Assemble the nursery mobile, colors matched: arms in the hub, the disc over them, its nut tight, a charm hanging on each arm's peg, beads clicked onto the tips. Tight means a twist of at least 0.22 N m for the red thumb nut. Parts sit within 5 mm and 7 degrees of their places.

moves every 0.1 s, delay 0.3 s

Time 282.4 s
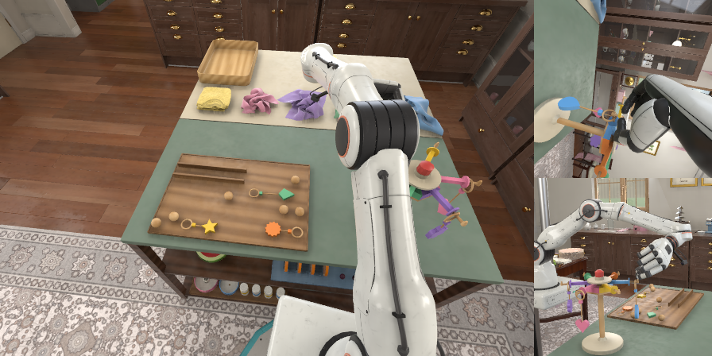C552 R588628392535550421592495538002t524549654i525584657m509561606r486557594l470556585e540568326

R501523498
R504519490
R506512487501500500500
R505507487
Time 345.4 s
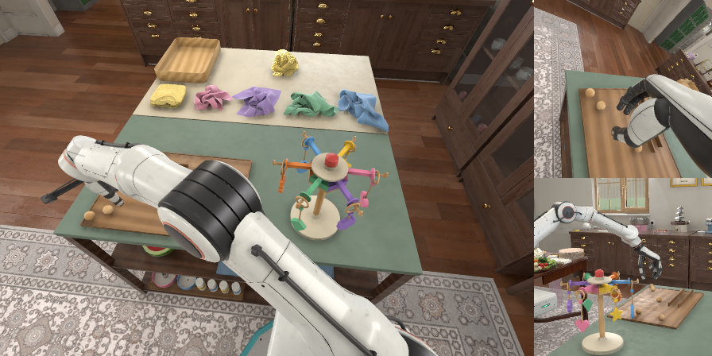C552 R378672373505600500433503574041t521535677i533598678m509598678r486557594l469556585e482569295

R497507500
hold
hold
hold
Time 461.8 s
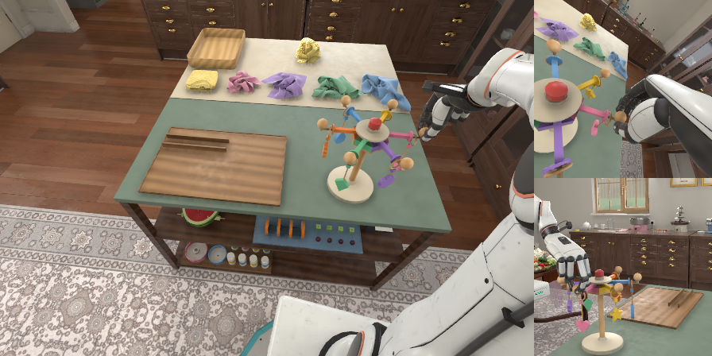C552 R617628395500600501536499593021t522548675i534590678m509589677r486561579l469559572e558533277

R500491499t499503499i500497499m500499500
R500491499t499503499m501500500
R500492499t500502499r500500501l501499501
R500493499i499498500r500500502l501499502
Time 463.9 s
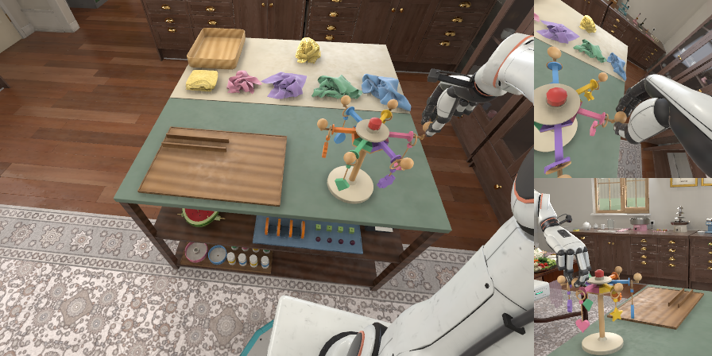C552 R617622394500600500536500593022t521547676i534590677m509590677r486561580l469559572e557532276

Rt503520494i498489497m500492497
Rt504528490i497485495m499488495
Rt504529489i497484495m499487495
Rt504529489i498483495
Rt503523493i499486496m500490497r500501499
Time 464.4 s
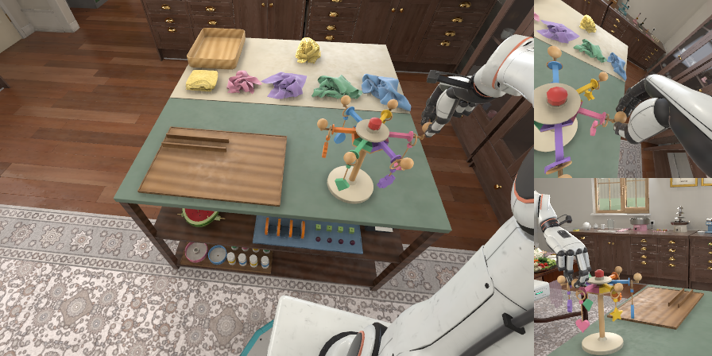C552 R617623394500600500536500593022t521547676i534590677m509590677r486561580l469559572e557532276

Rt502522493
Rm500490496
hold
hold
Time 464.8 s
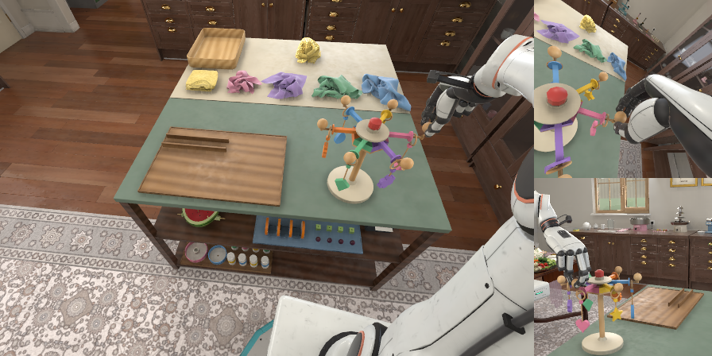C552 R617623394500600500536500593021t521547676i534590678m509589677r486561579l469559572e557532276

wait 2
R498504499500499501500
R498508499499499501500
R500509499t502521493i497487496m499491496
R501507500
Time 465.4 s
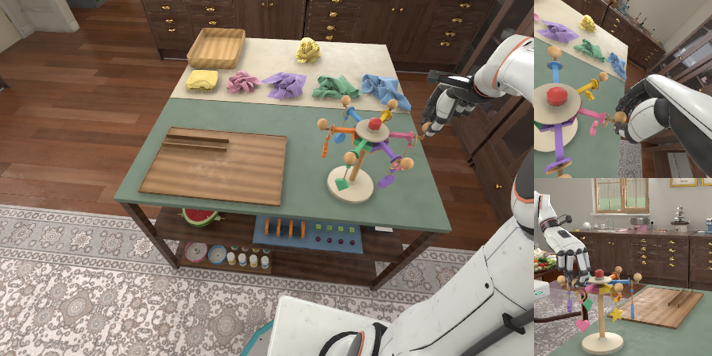C552 R617623394500600500536500593021t521547676i534590677m509589677r486562579l469559572e557532276

R502506500
R502505500t503522493
R501504500
R500503499t502523492
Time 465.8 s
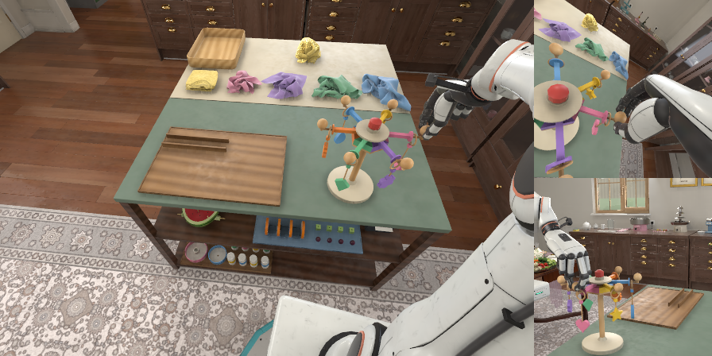C552 R617626394499600499535501594021t521547676i533590677m508589677r486562579l469559572e558533277

hold
hold
hold
hold
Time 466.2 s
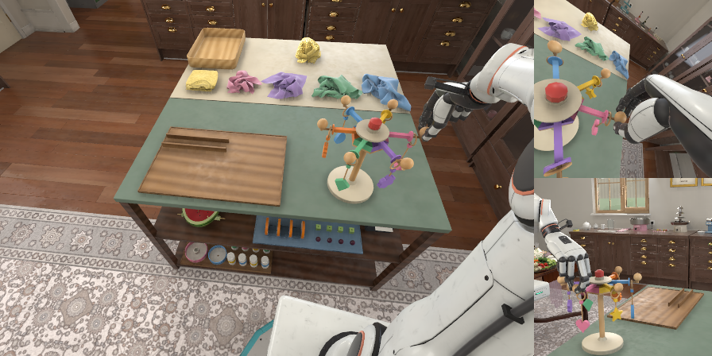C552 R617627395499600499535501594021t522547676i533590677m508589677r486562579l468559572e559533278

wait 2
Rt501512496i499493498m500495498
Rt499500500i500499500m500499500
R499500499t500499500i500501500m500501500
R499497499
R500497499
R500498499
Rt500502500
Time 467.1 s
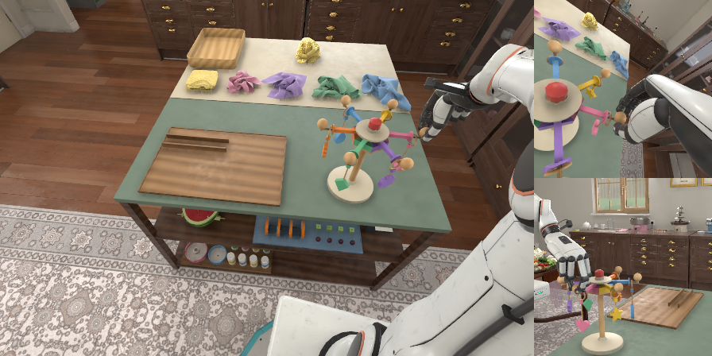C552 R617627395499600499535501594024t521545676i533591678m508589677r486562579l469559572e558533278

hold
Ri500499500
Rt501508498i500497499m500497499r500496513l502496511
Rt502517495i499492498m500493498r500496510l502497508
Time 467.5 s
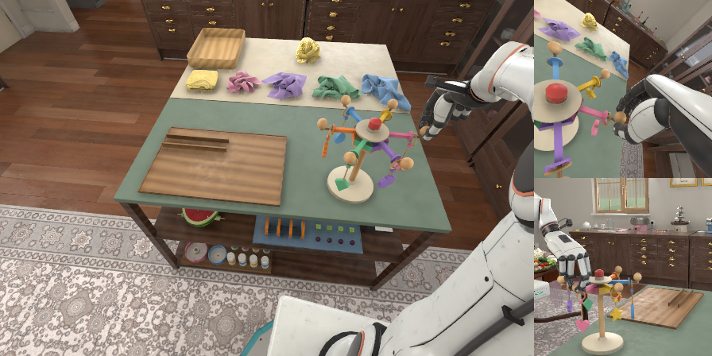C552 R617626395499600499535501594025t521545676i533592678m508590677r486562579l469559572e558533277

Rt502525492i499488497m500489496r500499502l501500502
Rt502523492l501501497
Rt502523492i498487496m500489495r500501496l501501497
Rr500501496l500501497
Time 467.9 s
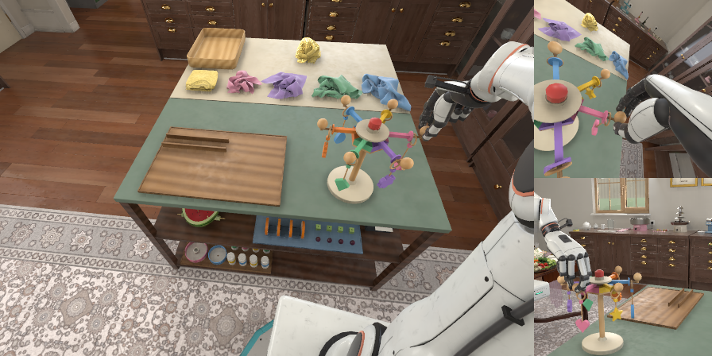C552 R617626395499600499535501594022t522547676i533592678m508590677r486558589l470556580e558533277

Ri498486496m500488496l500501497
Rr499501496l500501497
R500501499
Ri498487496r499502498l500501498
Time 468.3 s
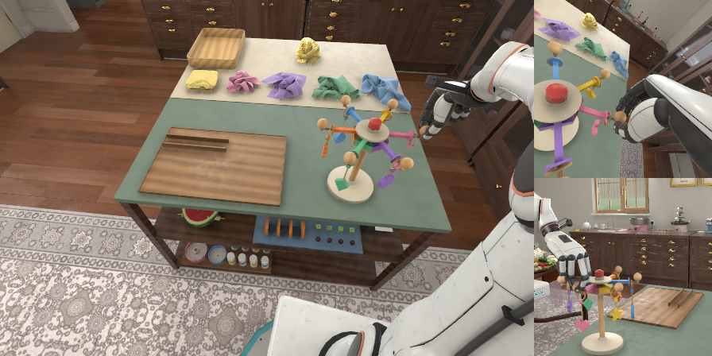C552 R617626395499600499535501594021t522548676i533591678m509589677r486559584l470558576e558533277

R500502499
R500503499
R499505499
R499505499
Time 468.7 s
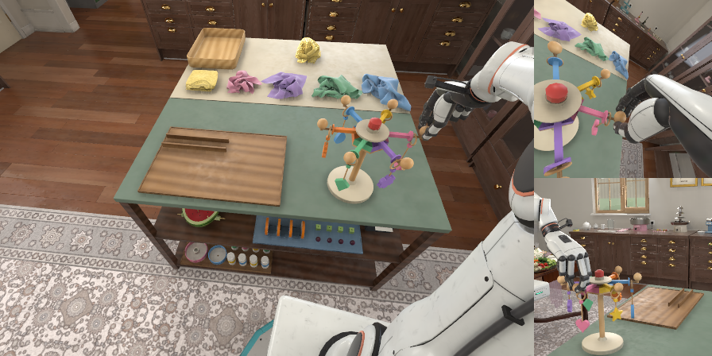C552 R617627395499600499535501594021t522548676i534591678m509589677r486560580l469559573e558533277

R500506498
R500509498t502527491i498485496m499487495r500500499
R499510499t502530489i497484495m499486494
R499510499t503534486i497482494m499484493
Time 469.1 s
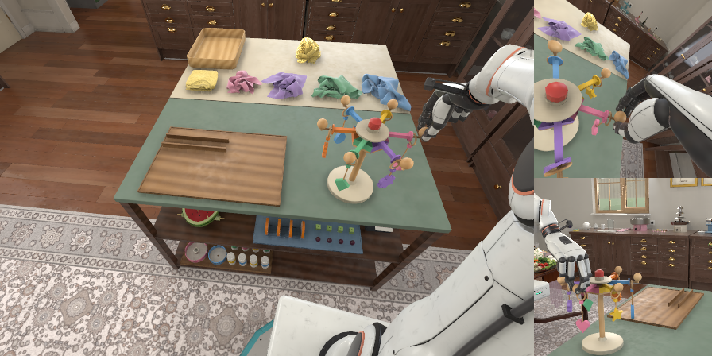C552 R617628395499600500535501593021t522548676i534591678m509589677r485561580l469559572e558533278

hold
hold
R500504499t503531488i498484495m500486494
R500499498t502524492i498488497m500489496r500501499
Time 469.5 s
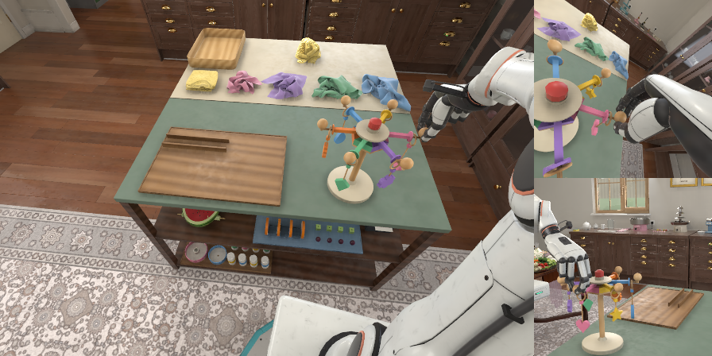C552 R617628395500600500535500594020t522548676i533590677m508588677r486561579l469559572e559533278

R499495498t501517495i499491498m500493497l500501500
R499492499t501512496i499493498m500495498
R500490500t500505499i499496499m500498499
R500491499t499504499i499497499m500499500
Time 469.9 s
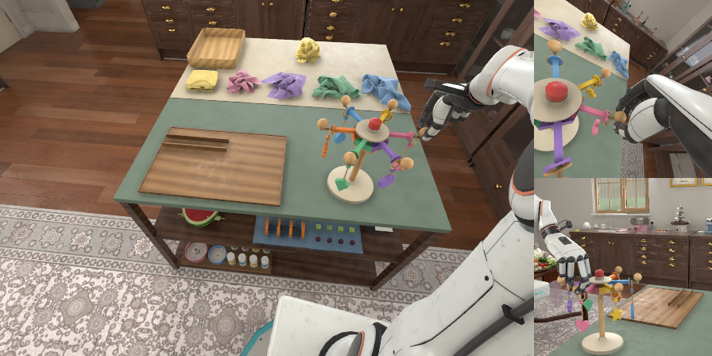C552 R617628395499600500535501593021t522548676i534591678m509588677r486561579l469559572e558533278

R501491499
R500491499t500506499i500496499l501499501
Rt501502500i500499500r500499501
R500499499r500499502l501499502
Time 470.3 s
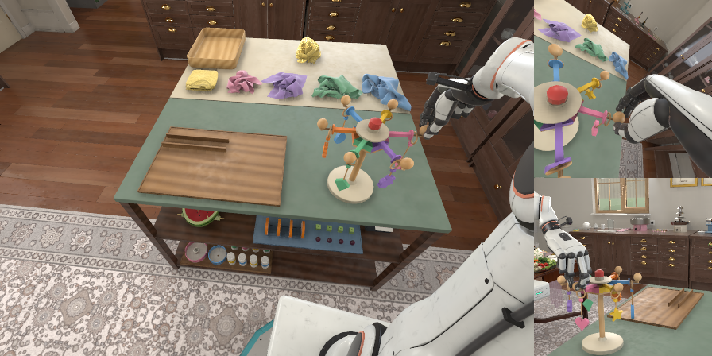C552 R617624395499600499535501593021t521547676i533591678m509588677r486562579l468560572e558533277

Rt500495501i500499501m500499501r500496515l501496513
Rt500498501i500501501m500500501r500497513l501496511
Rt500496501i500500501m500500501r500498509l501498508
R499500499t500494500i500502500m500503500
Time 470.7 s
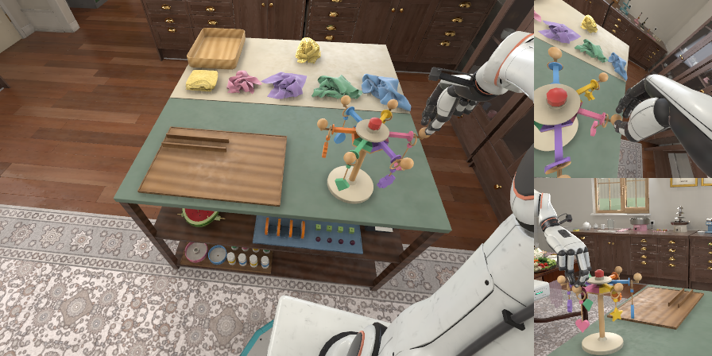C552 R617622395499600499535501593016t522551675i533588677m509587677r486560581l469559574e558533276

R499494499t500491500i500506500m500507500r500500501
R500488499
R500486498
R500488498
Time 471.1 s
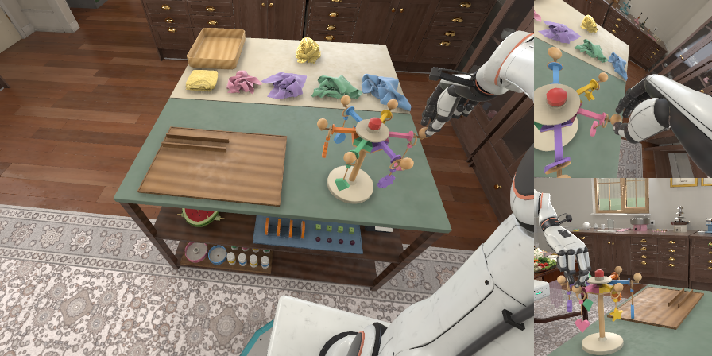C552 R617622395499600499535501593024t522544676i533589678m509589678r486557593l470555584e558533276

R500493499
hold
hold
R499500499
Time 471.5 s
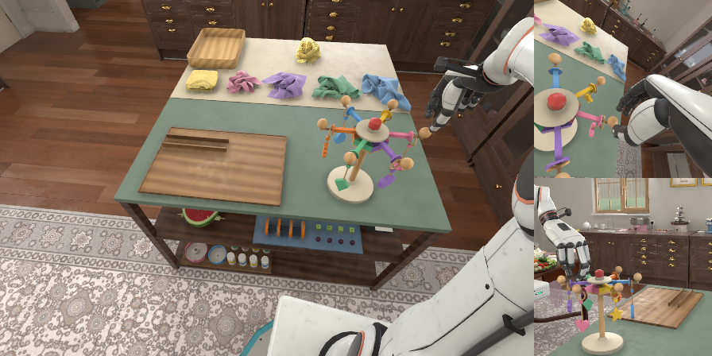C552 R617617395499600500536501593034t521539676i533594678m509594678r486557594l470555584e557532275

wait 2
Rt500498501i500503501m500499499
Rt500487503i499516503m499488492
Rt500468503i496532503m498470466
Rt500456499i494542499m499470445
Rt501464497i493535495m501485445
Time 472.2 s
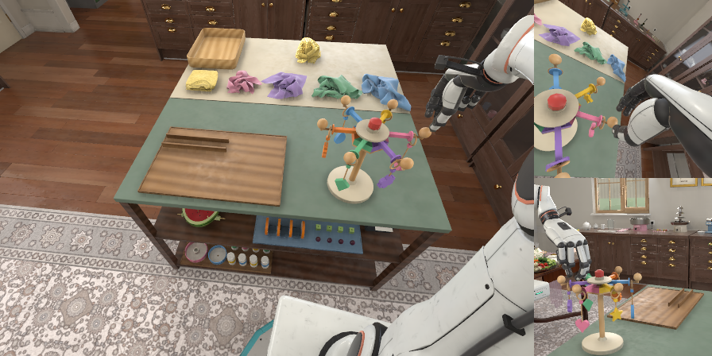C552 R617616395499600499536501593035t521539677i533595679m509594678r486557594l470555584e557532275

Rt500477496i492519495m502499467
Rm501501487
Rm500500496
hold
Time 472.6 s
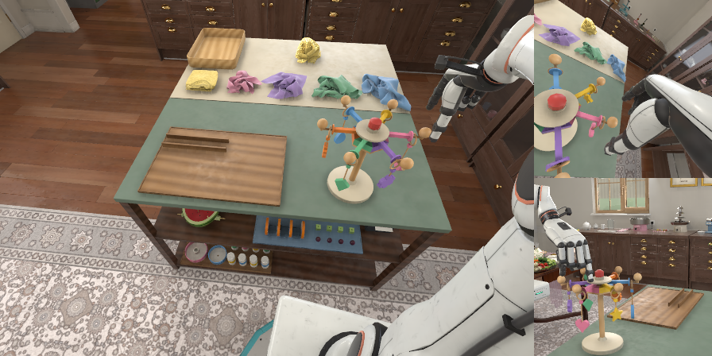C552 R617616395499600499536501593078t521500679i528637680m507561628r486557594l470555584e557532275

R503498499501500502500t500507501i500494501
R508493499501499507500t500512501i500488501
R514500499501497516500t500516501i500490500
R519518500502495526500t500513500i500493498
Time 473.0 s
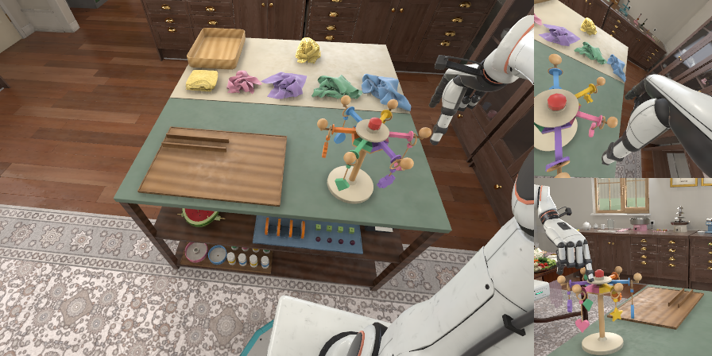C552 R617616395499600499536501593098t521485675i522646677m509562606r486557594l470555584e557532275

R522530501504494532500t500513500i500492499
R522530500507494534500t500513500i500488500
R520526498509495534500t500513500i500486500
R521523496511496532500t500510499i499487498
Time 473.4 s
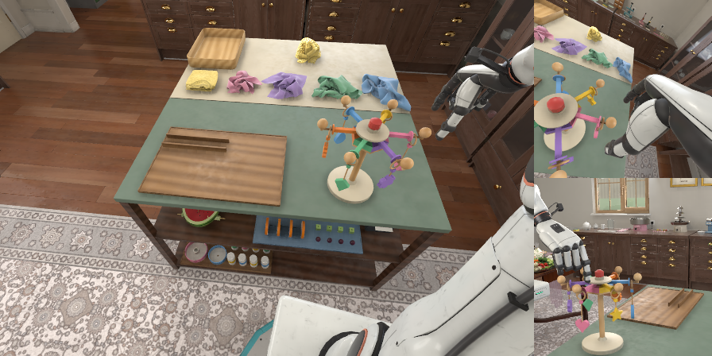C552 R621617395478597500531507595074t521502677i522632678m509562606r486557594l470555584e566536282

R521522495512498529500t500509494i500488489
R516523496510499526500t500509488i501487481
R508524497508499521500t500507487i502489483
R499520499505499514500t500503492i502490491
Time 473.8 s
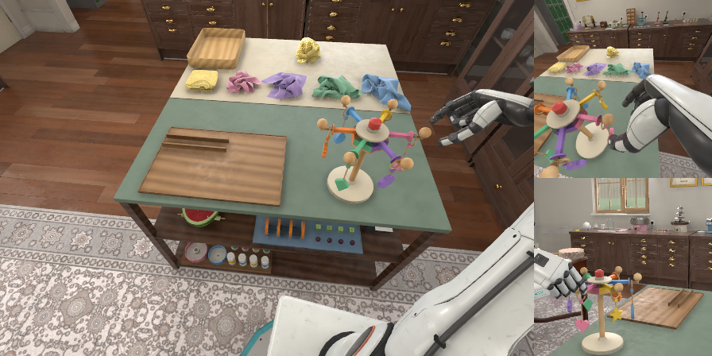C552 R627628395435575507519507598049t521518676i521615677m509562606r486557594l470555584e590553292

R493512499502500507500t502506490i502490498
R494506499t502511492i501490499
Rt502511495i501489500
Rt501508499i500494500
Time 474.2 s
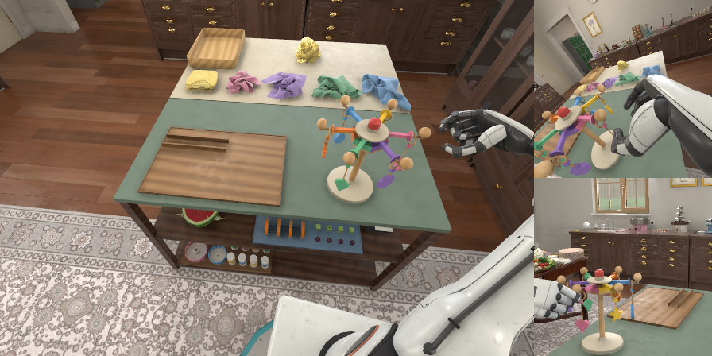C552 R630635394416553513516501599032t522528663i523600658m509562606r486557594l470555584e603568296

Rt501505500i501495500
Rt500506499
Rt500498499i500498499
Rt500500499i500497498m500501498r500500498l500501498
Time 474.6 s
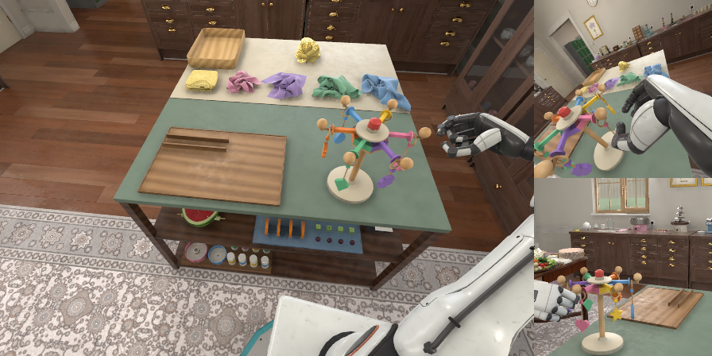C552 R629637394414549514516500599014t524539655i525587657m509561605r486557594l470555584e603569297

Rt500503500i500499500m500501500r499500500l500501500
Rt500506500r500500501l500500501
Rt500502500r500500501
Rt500502500i500498499m500500499r500500499l501500499
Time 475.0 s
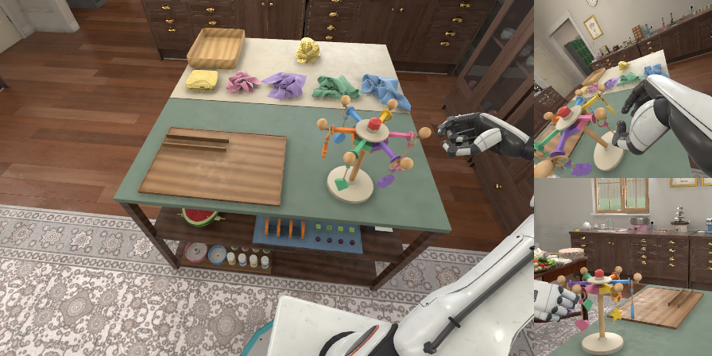C552 R629637394414550514516500599010t524542654i525584656m509562605r486557593l470555584e603569297

Rt500503501i500500499m500500501r500499500l501500500
Rt500502500i500499499m500500499r500500499l501500499
Rt500502500i500501500m500500501r500500501l500500501
hold
